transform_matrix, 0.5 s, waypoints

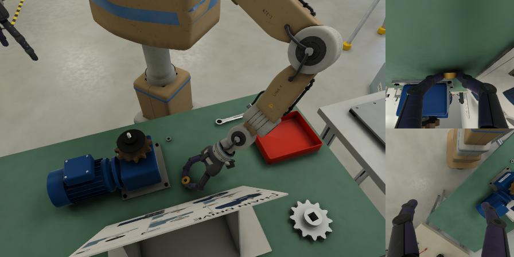R 362 -190 339, 0 0 -100, 0 100 0, 126, tips 0 -74 146, 0 74 147. L 328 345 14, 51 -49 -71, 69 72 0, 22, tips 0 20 145, 0 -19 146. Base. Camera 604 595 718, -51 -38 -77, -54 84 -6
right matrix: -1.000 0.000 -0.001 0.362 0.000 1.000 -0.001 -0.190 0.001 -0.001 -1.000 0.339; gripper: 0.126; thumb: 0.000 -0.074 0.146; index: 0.000 0.074 0.147
left matrix: -0.511 0.689 0.514 0.328 0.487 0.724 -0.488 0.345 -0.708 0.001 -0.706 0.014; gripper: 0.022; thumb: 0.000 0.020 0.145; index: 0.000 -0.019 0.146
base: 0.000 0.000 0.000

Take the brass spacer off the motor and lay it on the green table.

right matrix: -1.000 0.000 -0.001 0.363 0.000 1.000 0.000 -0.190 0.001 0.000 -1.000 0.339
left matrix: -0.590 0.736 0.333 0.327 0.639 0.677 -0.366 0.341 -0.494 -0.003 -0.869 0.066; gripper: 0.045; thumb: 0.000 0.032 0.145; index: 0.000 -0.032 0.146
base: 0.000 0.000 -0.001
